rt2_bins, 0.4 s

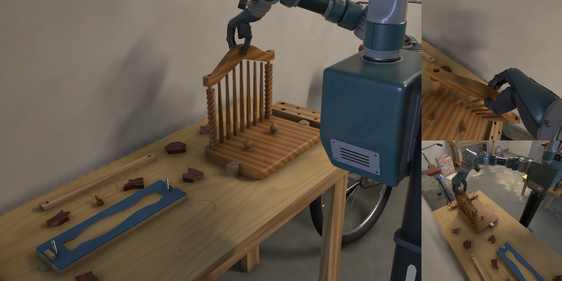R 622 -239 1122, 1 0 -100, 100 1 1, 18, tips 15 29 124, 24 62 125, 6 62 125, -10 40 59, -21 38 54. Base. Camera -336 868 1558, 63 -63 -46, -72 -69 -5

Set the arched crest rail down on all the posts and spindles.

0 127 129 120 129 129 128 246 128 128 128 128 128 128 128 128 128 128 128 128 128 128 128 128 128 128
